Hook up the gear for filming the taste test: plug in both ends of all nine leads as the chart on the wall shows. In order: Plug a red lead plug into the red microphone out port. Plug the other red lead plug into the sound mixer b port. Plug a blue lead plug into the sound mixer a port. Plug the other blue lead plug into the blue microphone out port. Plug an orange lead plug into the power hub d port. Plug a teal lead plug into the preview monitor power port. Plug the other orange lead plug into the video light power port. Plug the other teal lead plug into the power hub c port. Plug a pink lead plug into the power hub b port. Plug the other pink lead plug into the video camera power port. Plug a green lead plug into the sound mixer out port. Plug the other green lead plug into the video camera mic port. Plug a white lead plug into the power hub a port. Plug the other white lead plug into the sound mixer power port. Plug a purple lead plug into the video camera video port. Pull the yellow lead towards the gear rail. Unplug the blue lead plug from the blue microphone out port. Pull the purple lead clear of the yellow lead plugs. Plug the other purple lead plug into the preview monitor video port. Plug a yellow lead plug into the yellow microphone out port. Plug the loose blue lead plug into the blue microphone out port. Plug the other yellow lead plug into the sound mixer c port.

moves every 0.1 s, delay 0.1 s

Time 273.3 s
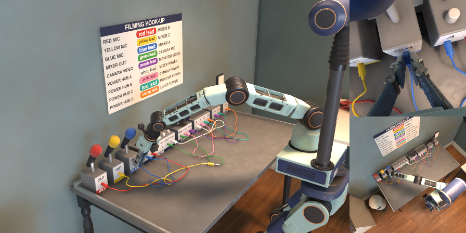C523 R452714614461588529561500579013e559620584

R492499506
R494499504
R496499503
R498499502
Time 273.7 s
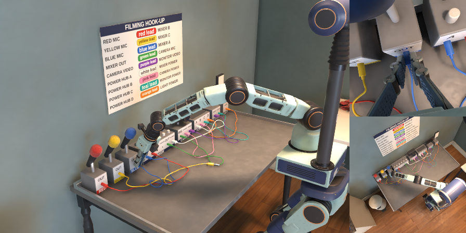C523 R452715614461587529561501579013e559619584

R500499500
R500500500
hold
R500499500
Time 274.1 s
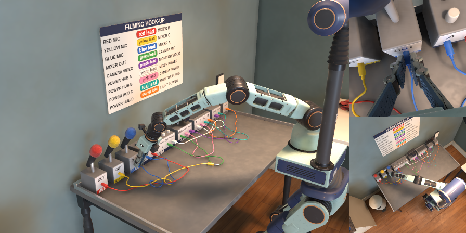C523 R452715614460587530561501579013e559618583

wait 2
R500499500500500500519
hold
R501500499
hold
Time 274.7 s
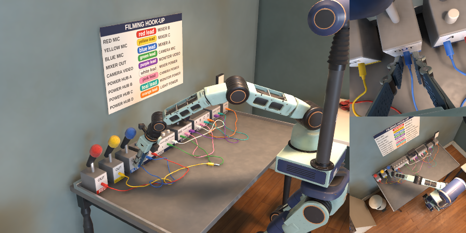C523 R452714614460587530561501579032e560618583

hold
hold
R501497500
R504491499500501500500
R513485497500507500500
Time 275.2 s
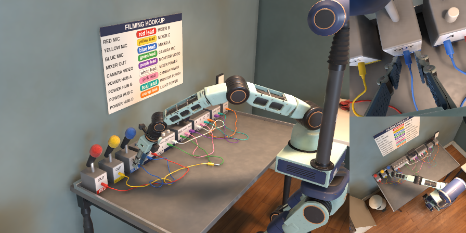C523 R452713613460587530561501579032e560617582

R524480496501515500500
R532482495501522500500
R537489498501528500500
R538496501501532500500
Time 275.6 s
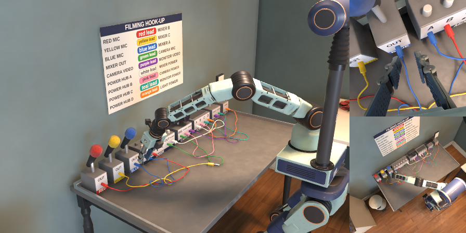C523 R463706612468586539578501562032e566611572

R537498502501534500500
R536499503501535499500
R535500505501535499500
R534501505500535499500
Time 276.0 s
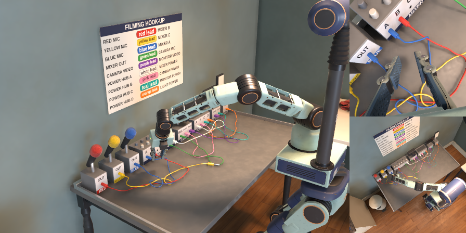C523 R479705613490586550599501517032e567614565

R535500506500535499500
R533499508500534499500
R534499508500535499500
R534499509500535499500
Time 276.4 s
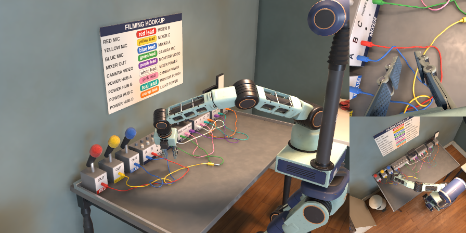C523 R494705615516586548594501466032e564618567

R533500508499535500500
R533500509499535500500
R534500510500535499500
R534501509500534499500e497498512
